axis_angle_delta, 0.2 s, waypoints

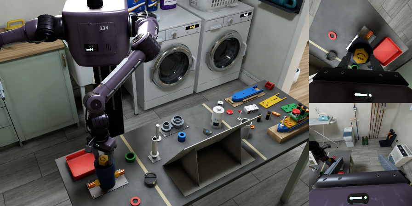R 511 -384 476, 78 35 -52, 41 -91 0, 110. L 548 0 171, 0 0 -100, -52 -85 0, 58. Base. Camera 1372 111 1107, -78 9 -62, 11 99 1

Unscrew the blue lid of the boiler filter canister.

right position: 0.0 0.0 0.0
left position: 0.0 0.0 0.0; rotation: -0.01 0.00 -1.00 26.5
base: 0.0 0.0 0.0
